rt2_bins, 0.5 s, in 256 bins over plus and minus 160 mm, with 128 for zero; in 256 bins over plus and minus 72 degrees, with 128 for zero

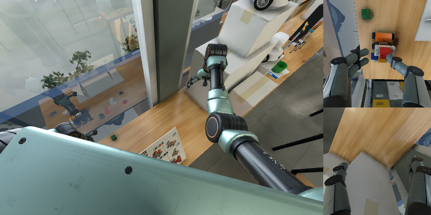R 614 -91 335, 0 0 -100, 0 100 0, 126, tips 0 -75 146, 12 74 147, -12 74 147. L 188 441 169, 0 0 -100, -65 -76 0, 38, tips 0 29 146, 12 -26 147, -12 -26 147. Base. Camera 116 18 928, 47 11 -87, 24 -97 0

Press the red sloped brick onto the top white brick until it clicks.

0 128 128 128 128 128 128 0 128 128 128 128 128 128 128 128 128 117 63 149 128 128 128 113 128 141 127 128 114 128 128 115 128 128 128 128
